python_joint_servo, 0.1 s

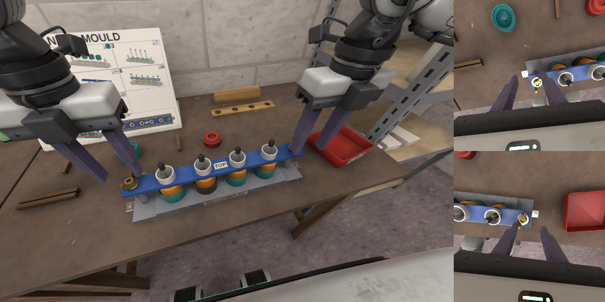R joints 113 60 -89 120 -69 102 -120, 361 -247 908, 1 0 -100, 4 -100 0, 54. L joints 112 44 -88 116 113 -98 76, 366 160 909, 0 0 -100, 3 -100 0, 55. Torso joints 203. Base. Camera 148 -15 1170, 66 -13 -74, -19 -98 0
right.servo_j([1.979, 1.041, -1.551, 2.097, -1.205, 1.777, -2.089])
right.gripper.move(0.054)
left.servo_j([1.962, 0.760, -1.542, 2.030, 1.964, -1.709, 1.333])
left.gripper.move(0.055)
torso.move(0.203)
base.move(0.000, 0.000, 0.000)

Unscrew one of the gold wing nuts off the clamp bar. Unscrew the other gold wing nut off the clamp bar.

right.servo_j([2.015, 1.112, -1.589, 2.109, -1.205, 1.786, -2.123])
left.servo_j([1.954, 0.821, -1.540, 2.028, 1.950, -1.731, 1.248])
left.gripper.move(0.054)
